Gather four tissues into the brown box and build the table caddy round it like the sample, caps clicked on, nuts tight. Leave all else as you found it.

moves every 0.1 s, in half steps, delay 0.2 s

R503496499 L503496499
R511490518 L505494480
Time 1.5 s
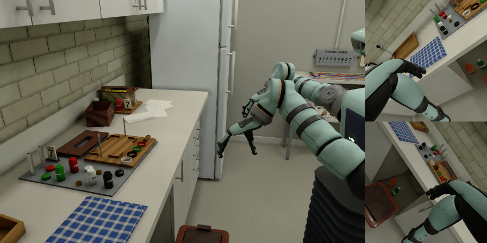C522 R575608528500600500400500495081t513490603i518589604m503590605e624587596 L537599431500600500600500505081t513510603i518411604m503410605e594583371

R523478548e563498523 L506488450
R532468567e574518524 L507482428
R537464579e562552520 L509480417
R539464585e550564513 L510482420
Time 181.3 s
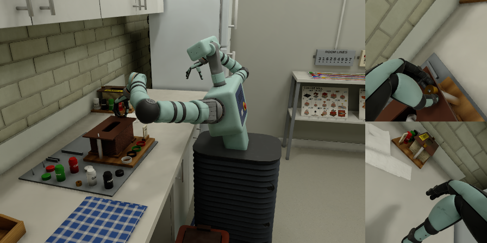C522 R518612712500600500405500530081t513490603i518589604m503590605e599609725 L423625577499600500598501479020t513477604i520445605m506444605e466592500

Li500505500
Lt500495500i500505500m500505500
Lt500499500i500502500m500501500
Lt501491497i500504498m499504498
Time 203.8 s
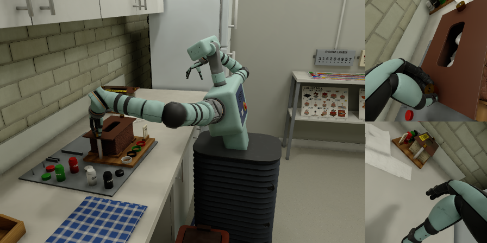C522 R518612712500600500405500530081t513490603i518589604m503590605e599608725 L408625523500600500554500416014t513475604i520448605m505450605e488590482

L504498500498414499500t499501499i500498500m500497500
L504498500498394499500t500501499i500497500m500497500
L503496502500392500500t500503500i500496500m500496500
L502496501501392503500t500502500
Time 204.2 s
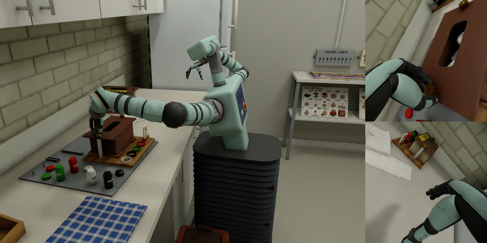C522 R518612712500600500405500530081t513490603i518589604m503590605e599608725 L409625523501600499582499442019t511477604i520446605m505446605e495586480

L500496500499390502500t500499500i499500500m499500500
L500496500500390500500i500501500m500499500
L500496500499390502500t501498501i500503500m501503500e426532531
L503498499499390502500t501497501i501505500m501505500
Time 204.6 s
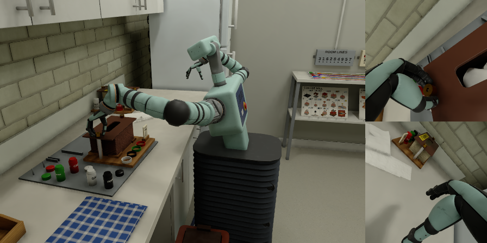C522 R518612712500600500405500530081t513490603i518589604m503590605e599608725 L409625523501600500598499521022t511478604i519443605m504444605e488590482

L502496501498398499500t501497501i500505500
L502494501497436498500t501495500i500505500m500501500
L502496501496482500500t501497499i500502499m500503498
L505498499500538500500t501490497i499504498m500507497
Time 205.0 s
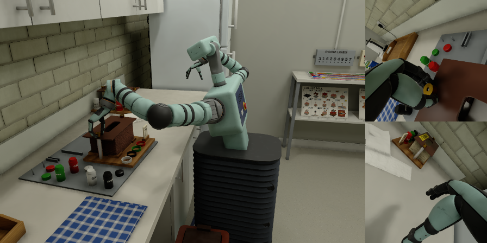C522 R517612712500600500405500530081t513490603i518589604m503590605e599609725 L408625523500600501556499583017t512476605i520447606m505446606e475592491

L505498499501586498500t502484494i499507497m499510495
L504496498500606500500t501487496i499507498m499509497
L503494499500610500500t500486496
L503496499500612500500t499485494i498508497m500509496
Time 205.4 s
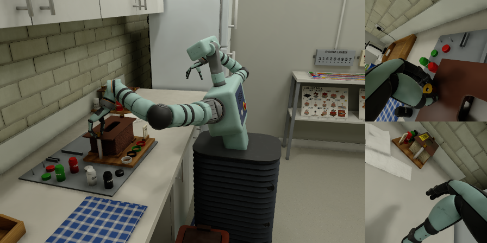C522 R518612712500600500405500530081t513490603i518589604m503590605e599609725 L409625523501600501582499557013t514473604i520448605m505447605e485591484

L501496498502612501500t499484494i498509497m500510496
L501494498502610501500
L499494497502608501500
L499494497502610501500
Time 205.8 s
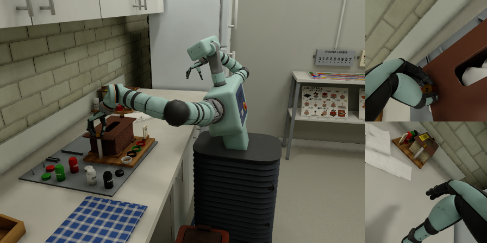C522 R518612712500600500405500530081t513490603i518589604m503590605e599609725 L409625523501600499597499476013t514473604i520449605m505447605e495586480

L499494497503602502500
L498494499503564502500
L500494500502524501500
Lt497482494i499507498m500507497
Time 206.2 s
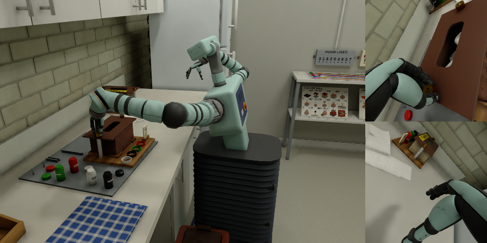C522 R518612712500600500405500530081t513490603i518589604m503590605e599609725 L409625523500600500555500416013t515474604i520449605m505448605e488591482

hold
Lt497487495i499505498m500506497
L500494500500502500500t499495499i500502499m500502499
L500494500500498500500t501501500i500499500m499500500
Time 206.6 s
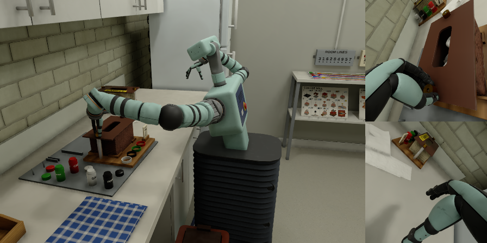C522 R518612712500600500405500530081t513490603i518589604m503590605e599609725 L409625523500600500550500414013t514474604i520449605m505448605e488591482

L500494500500458500500t501501500i500499500m500499500
L501496498500414500500t500501500i500498500m500498500
L504496500502396501500t500501500i500497500m500497500
L503496502502392501500t500502500i499497500m500497500
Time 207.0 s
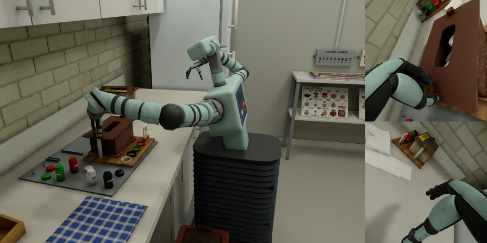C522 R517612712500600500405500530081t513490603i518589604m503590605e599608725 L409625523501600499569499427017t515477605i520448605m505447606e493588481

L502498501500392500500
L498496499499392502500t500500499i500501500m500501500
L498496499499390502500t500499500i500501500m500501500e441532519
L501496498499390502500t498497500i500502500
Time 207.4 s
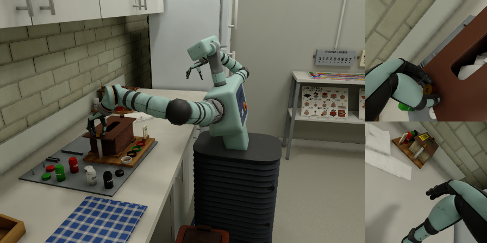C522 R518612712500600500405500530081t513490603i518589604m503590605e599608725 L409625523501600500600499500022t515478605i519444605m505443606e492588481

L503496499498390499500t498496500i500504500
L501496498498396499500t498496500i500504500
L500496500497436501500t499496500i500499500
L502496501497482501500t500499500i500501500m500502500
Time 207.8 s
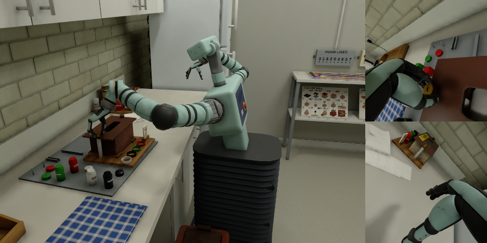C522 R518612712500600500405500530081t513490603i518589604m503590605e599609725 L409625523500600502567498574018t513475604i520446605m505444606e476593489

L505498499498538499500t502493498i499504499m500505498
L505498496501586498500t503488496i499508498m500508497
L504496498500606500500t502487496m500508497
L503496499500610500500t500486495i499509497
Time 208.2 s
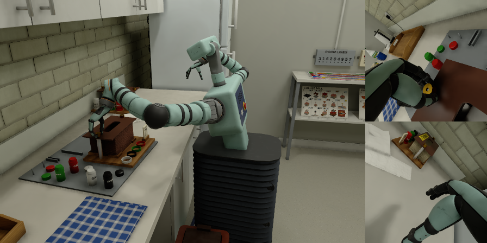C522 R518612712500600500405500530081t513490603i518589604m503590605e599609725 L409625523501600501569499572015t514473604i520447606m505445605e480593486

L502496501500610500500t499485495i498510497m500508497
L500496500502610501500t499484494
L501494498502610501500
L499494497502610501500
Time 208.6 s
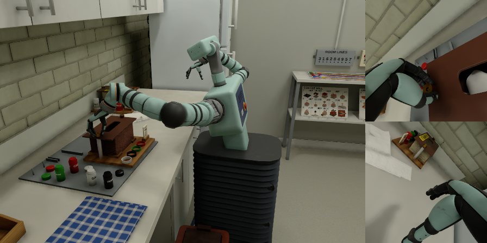C522 R518612712500600500405500530081t513490603i518589604m503590605e599609725 L409625523501600499600499497013t514472604i520448605m505446605e494586480

L498494499503608502500
L498494499503602502500t499487496i499506498m500506498
L500494500502568501500t499495498i500502499m500501499
L499494502502520501500t499500500i500499500m500499500
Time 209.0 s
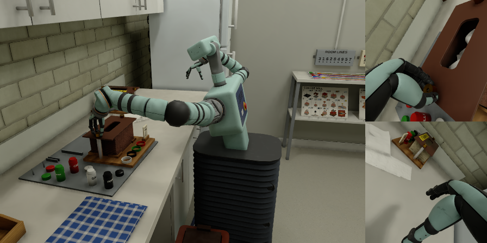C522 R518612712500600500405500530081t513490603i518589604m503590605e599609725 L409625523500600499566499425013t515473604i520449605m505447605e490590481

L500494500500460500500t499500500i500498500m500498500
L503496499498414499500t499500499i500498500m500497500
L504496500500396500500t499501499i500497500m500496500
L503496502502392501500t500502500i499497500
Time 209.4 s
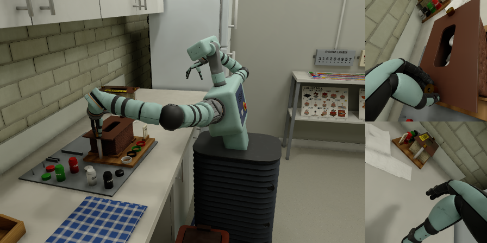C522 R518612712500600500405500530081t513490603i518589604m503590605e599608725 L409625522500600499568499427018t515476605i520446606m505445605e493588481

L501498503500392500500m500499500
L500498500500390500500t499500500i500499500m500501500
L498496499501390503500e438536519
L499496497499390502500t499497500i501503500m500502500
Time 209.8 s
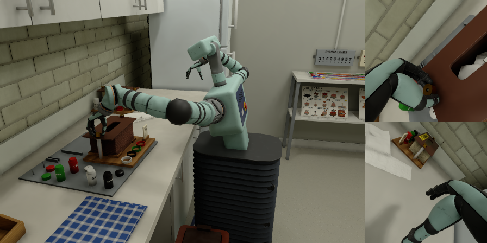C522 R518612712500600500405500530081t513490603i518589604m503590605e599608725 L409625523502600500600498500023t514478604i519443606m505442605e492588481

L503496499498390499500t499496500i501506500m500504500
L503498499498398499500m500504500
L500496500497434501500t500496500i500501499m500499500
L502496501496482500500t501497499i499503499m500501499
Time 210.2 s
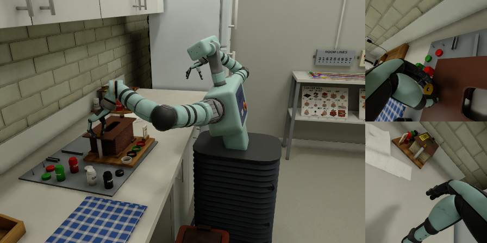C522 R518612712500600500405500530081t513490603i518589604m503590605e599608725 L409625523500600502567498574017t513475604i521446606m505445605e476594489

L505496499498538499500t502490497i498506498m500505498
L504498498501586498500t503487496i498508498m500507498
L504498498500606500500m500507497
L503496499500610500500t501486495i499509497m500507497
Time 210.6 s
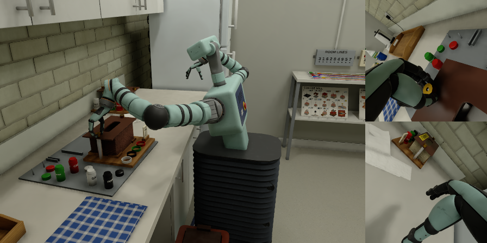C522 R518612712500600500405500530081t513490603i518589604m503590605e599609725 L409625523501600501569499572015t513473604i520447605m505445605e480594486

L502496501500612500500t500485495i499510497
L502496501502612501500t500484494m500508497
L500494500502608501500
L498494499502608501500t502484494
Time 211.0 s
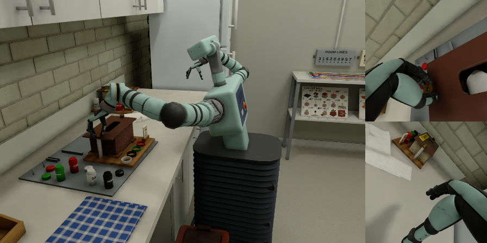C522 R518612712500600500405500530081t513490603i518589604m503590605e599608725 L409625523501600499600499496013t513473604i521448605m505446605e495586480

L498494499502608501500
L500494500502602501500
L502494501502564501500
L501494503502522501500
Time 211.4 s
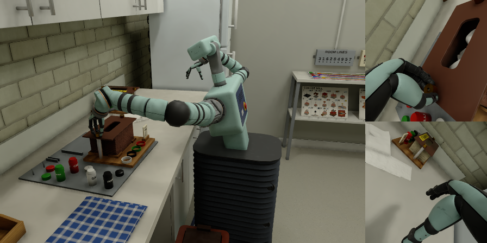C522 R518612712500600500405500530081t513490603i518589604m503590605e599608725 L409625523500600500566499425013t514474604i521449605m505447604e489591481

L502494501500504500500t499482494m500505498
hold
hold
L501496503498504499500t499487495i498506498m500504498
